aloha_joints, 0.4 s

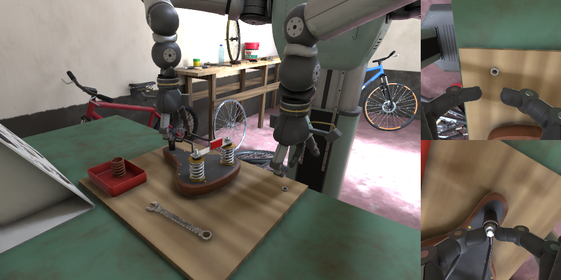R joints 104 51 -121 116 -68 -1 -56, 457 -270 88, 1 0 -100, -87 -49 0, 7, tips 0 -14 128, 23 93 137, 0 11 131, -23 92 138. L joints 99 19 -116 117 -65 3 0, 386 64 71, -10 0 -100, 99 -9 -10, 20, tips 0 20 129, 23 -100 131, 0 -18 131, -23 -103 129. Torso joints 764. Base. Camera 891 248 368, -70 -59 -40, -65 76 0
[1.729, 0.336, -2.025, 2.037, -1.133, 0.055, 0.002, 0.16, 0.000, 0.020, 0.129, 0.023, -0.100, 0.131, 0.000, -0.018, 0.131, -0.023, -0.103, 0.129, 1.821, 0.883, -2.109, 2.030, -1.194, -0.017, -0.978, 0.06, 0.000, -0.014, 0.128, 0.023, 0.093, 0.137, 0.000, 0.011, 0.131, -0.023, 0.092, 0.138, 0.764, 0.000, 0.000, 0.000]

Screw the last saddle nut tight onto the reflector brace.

[1.646, 0.302, -2.095, 1.954, -1.069, -0.016, -0.043, 0.16, 0.000, 0.020, 0.129, 0.023, -0.103, 0.128, 0.000, -0.018, 0.130, -0.023, -0.102, 0.129, 1.801, 0.888, -2.079, 2.024, -1.214, -0.019, -0.630, 0.00, 0.000, -0.013, 0.127, 0.023, 0.091, 0.138, 0.000, 0.005, 0.128, -0.023, 0.092, 0.138, 0.763, 0.000, 0.000, 0.000]
